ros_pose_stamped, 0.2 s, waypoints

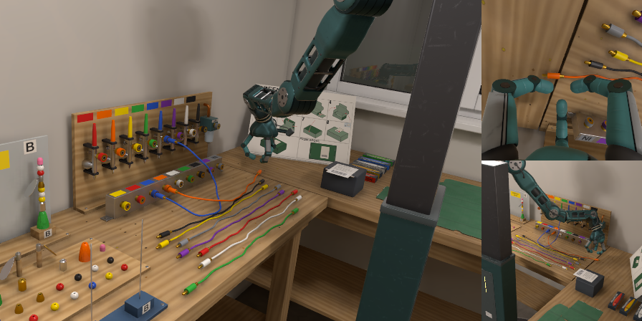R 423 -353 907, 0 3 -100, 25 97 3, 31, tips 0 -24 136, 21 12 137, -21 12 137. Base. Camera -167 1000 1403, 42 -85 -32, -88 -47 10
pose: {position: {x: 0.4225, y: -0.3525, z: 0.9066}, orientation: {x: -0.126, y: -0.992, z: -0.014, w: 0.001}}
gripper: {position: 0.0309}
thumb: {thumb_x: 0.0000, thumb_y: -0.0236, thumb_z: 0.1363}
index: {index_x: 0.0207, index_y: 0.0119, index_z: 0.1368}
middle: {middle_x: -0.0205, middle_y: 0.0119, middle_z: 0.1370}
base: {forward: 0.0000, left: 0.0000, turn_left: 0.000}

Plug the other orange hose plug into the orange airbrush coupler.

pose: {position: {x: 0.4229, y: -0.3599, z: 0.8942}, orientation: {x: -0.153, y: -0.988, z: -0.002, w: -0.001}}
gripper: {position: 0.0312}
index: {index_x: 0.0207, index_y: 0.0117, index_z: 0.1369}
middle: {middle_x: -0.0210, middle_y: 0.0121, middle_z: 0.1368}
base: {forward: 0.0002, left: 0.0000, turn_left: 0.000}
